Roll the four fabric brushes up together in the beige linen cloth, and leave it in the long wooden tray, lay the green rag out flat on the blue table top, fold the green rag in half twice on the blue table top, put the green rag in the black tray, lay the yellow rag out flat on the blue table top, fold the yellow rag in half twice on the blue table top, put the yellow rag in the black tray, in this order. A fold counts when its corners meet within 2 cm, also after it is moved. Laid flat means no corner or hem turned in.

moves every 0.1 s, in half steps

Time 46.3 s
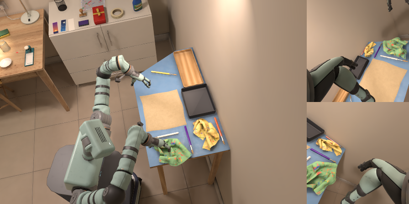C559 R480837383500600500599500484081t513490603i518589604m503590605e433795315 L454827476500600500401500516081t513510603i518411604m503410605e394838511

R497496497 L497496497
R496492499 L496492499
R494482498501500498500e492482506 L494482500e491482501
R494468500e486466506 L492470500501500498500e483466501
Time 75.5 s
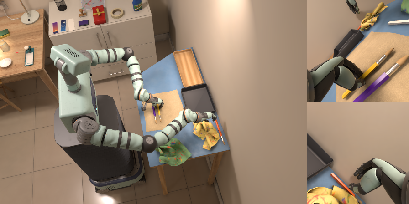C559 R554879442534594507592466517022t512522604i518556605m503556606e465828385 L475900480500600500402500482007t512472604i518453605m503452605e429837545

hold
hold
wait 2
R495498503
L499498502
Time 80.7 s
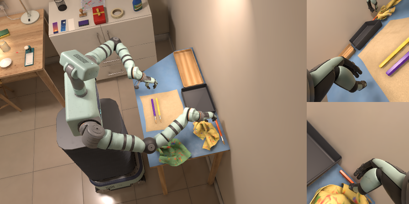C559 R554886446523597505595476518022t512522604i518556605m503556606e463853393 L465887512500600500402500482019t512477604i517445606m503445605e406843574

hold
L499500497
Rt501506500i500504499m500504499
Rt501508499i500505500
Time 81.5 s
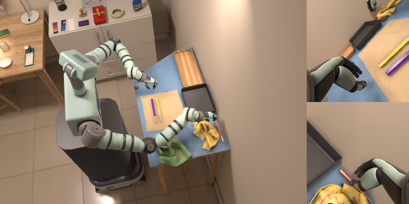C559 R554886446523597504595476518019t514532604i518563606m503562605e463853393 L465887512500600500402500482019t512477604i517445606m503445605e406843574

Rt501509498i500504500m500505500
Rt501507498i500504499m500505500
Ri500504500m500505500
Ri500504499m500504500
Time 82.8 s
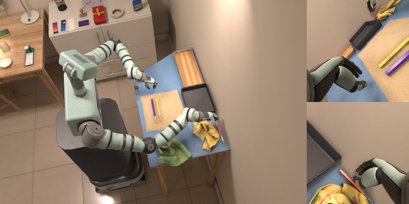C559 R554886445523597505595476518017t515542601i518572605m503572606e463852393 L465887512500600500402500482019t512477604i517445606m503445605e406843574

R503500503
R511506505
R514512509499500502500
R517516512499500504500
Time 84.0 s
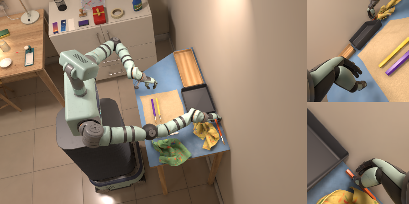C559 R561898449521598504596479518017t515542601i518572605m503572606e465845410 L465888512500600500402500482019t512477604i517445606m503445605e406843574

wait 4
R494496498
hold
hold
R494500498
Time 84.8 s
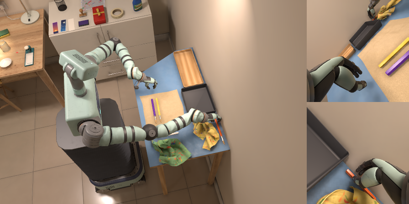C559 R561898449521598504596479518017t515542601i518572605m503572606e465845410 L465887512500600500402500482019t512477604i517445606m503445605e406843574

R494506498
R494510498
R494512498
R492510498
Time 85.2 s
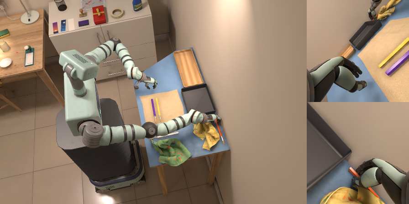C559 R561902449521598504596479518017t515542601i518572605m503572606e464844412 L465888512500600500402500482019t512477604i517445606m503445605e406843574

R492506498
hold
Rt500501500
Rt500501499
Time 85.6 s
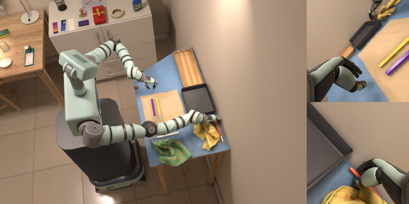C559 R561902449521598504596479518016t515543601i518572605m503572606e464844414 L465887512500600500402500482019t512477604i517445606m503445605e406843574

Rt499500499
Rt498499500
Rt502512492i500495500m500495500
Rt503512492i501496501m500496501
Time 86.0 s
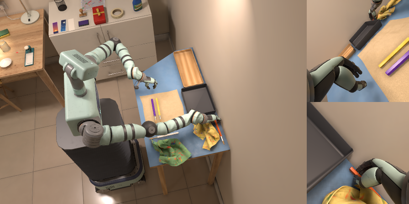C559 R561903449521598504596479518013t515545599i518571605m503571606e464844414 L465888512500600500402500482019t512477604i517445606m503445605e406843574

Rt504512492m500496501
Rt503511491i501497501m500496501
Rt503511491m499495500
Rt502511490i501494500
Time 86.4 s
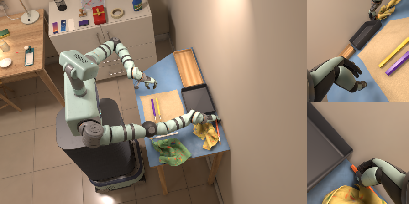C559 R561903449521598504596479518004t518555592i519573606m503571607e464844414 L465887512500600500402500482019t512477604i517445606m503445605e406843574

Rt502510490
Rt501509492i500492500
Ri500497500
Rm500497500
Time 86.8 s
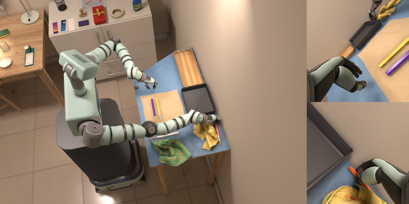C559 R561902449521598504596479518000t520563585i520568606m502566607e464844414 L465888512500600500402500482019t512477604i517445606m503445605e406843574

Rm500497500
Ri500499500m500496500
Rm500497500
hold
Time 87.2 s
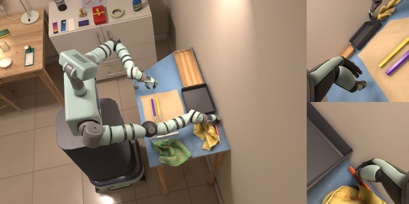C559 R561902449521598504596478518000t520563585i520569606m502565607e464844414 L465887512500600500402500482019t512477604i517445606m503445605e406843574

hold
R491498495500494500500
R487498494500486500500
R487496494500484500500
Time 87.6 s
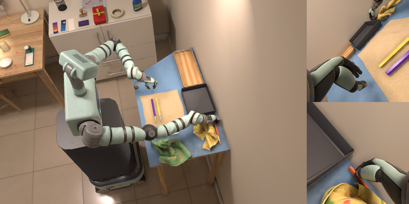C559 R560902449521598505594478524000t520563585i520569606m502565607e464847410 L465888512500600500402500482019t512477604i517445606m503445605e406843574

R489496495500486500500
R491496495502490501500
R492494498501494503500
R496486501498496506500m500498499
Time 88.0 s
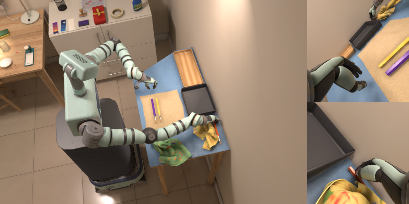C559 R559902449520598506593479531000t520563585i520569606m502563607e464848406 L465888512500600500402500482019t512477604i517445606m503445605e406843574

R497478501498498506500m500498499
R496480501499500504500m500498500
hold
hold
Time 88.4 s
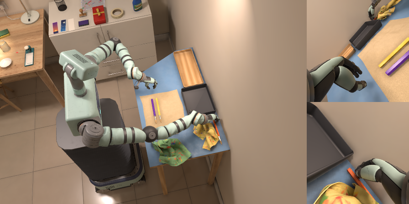C559 R559900449517598505593482531000t520563585i520569606m502561607e465846407 L465887512500600500402500482019t512477604i517445606m503445605e406843574

hold
R498494499t498482512i498489499m501497498
R499492502499500502500t494460519
R499490504499500504500t495463517m501497499
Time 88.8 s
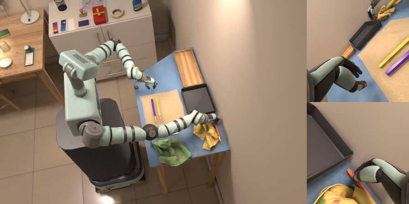C559 R560899450516599505593483531005t517541599i518560605m503559605e465844409 L465887512500600500402500482019t512477604i517445606m503445605e406843574

R499488502499500504500t495473509e503448558
R496490499t498486503e502456549
Rt501493501
R493494496t499496500
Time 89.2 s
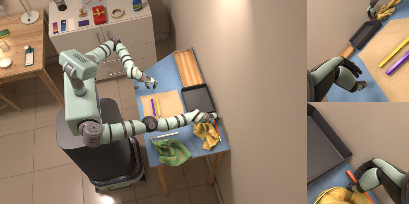C559 R560898450515599505594485531024t515522605i518558605m503558605e466837417 L465888512500600500402500482019t512477604i517445606m503445605e406843574

Rt498498500
hold
hold
hold
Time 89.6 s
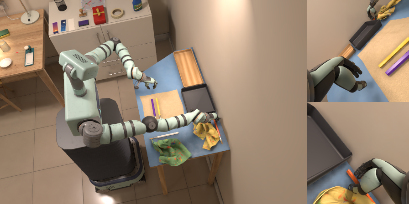C559 R560898450515599505594485531025t513520605i518558605m503558605e466837417 L465888512500600500402500482019t512477604i517445606m503445605e406843574

hold
hold
hold
R495494496e500496506
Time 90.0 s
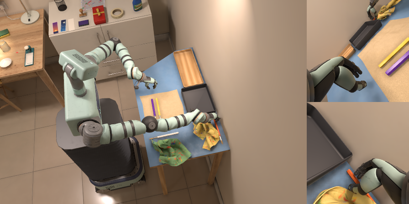C559 R560898450515599505594485531025t513520605i518558605m503558605e466837417 L465888512500600500402500482019t512477604i517445606m503445605e406843574

Re500486519
Re499486523 L498496499
R494496498e501494511
Re502500501
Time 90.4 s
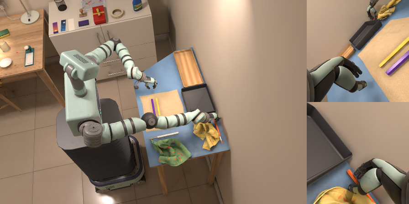C559 R561898450515599505594485531025t513520605i518558605m503558605e466834421 L465888513500600500402500482019t512477604i517445606m503445605e406843574

hold
hold
hold
R497494497500504500500
R498496499500508500500e501534469
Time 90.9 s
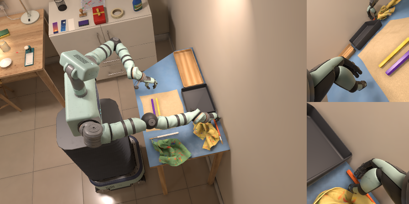C559 R561898450515599505594485530025t513520605i518558605m503558605e466835420 L465887512500600500402500482019t512477604i517445606m503445605e406843575

R496498499e501532469
R494498498500502500500e502518482
Re500506492
Re499502497
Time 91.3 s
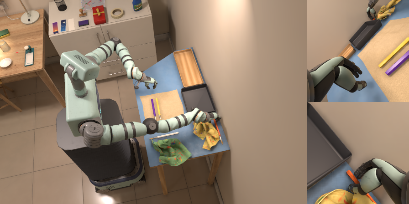C559 R561898450514599504595485528025t513520605i518558605m503558605e466839416 L465887512500600500402500482019t512477604i517445606m503445605e406843575

Re498500499
Re497500501
Re497500501
Re497500501
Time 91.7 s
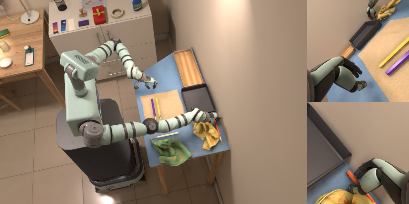C559 R561898451515599504595485528025t513520605i518558605m503558605e466839416 L465887512500600500402500482019t512477604i517445606m503445605e406843575

Re498500499
Re498500499
Re497500501
Re497500501
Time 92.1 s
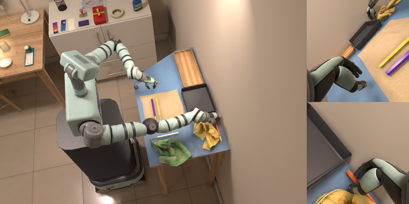C559 R561898451515599504595485528025t513520605i518558605m503558605e466839416 L465887512500600500402500482019t512477604i517445606m503445605e406843575

Re498500499
Re498498499
Re497498501
Re497500501
